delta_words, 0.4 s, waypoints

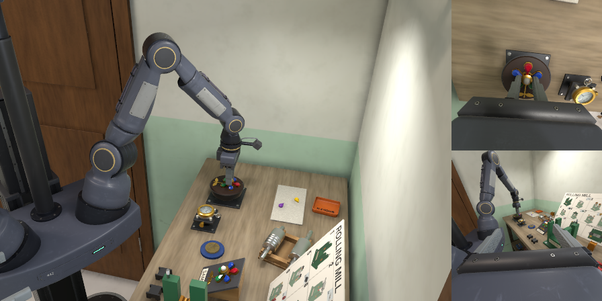R -394 599 526, 69 7 72, 72 1 -70, 110. L 28 798 1137, 0 100 0, -22 0 -98, 24. Camera 876, 1 52 86, 100 -2 0

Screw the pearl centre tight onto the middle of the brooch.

R left 1 tipaway 0 L right 2 away 1 cw 51 close 9
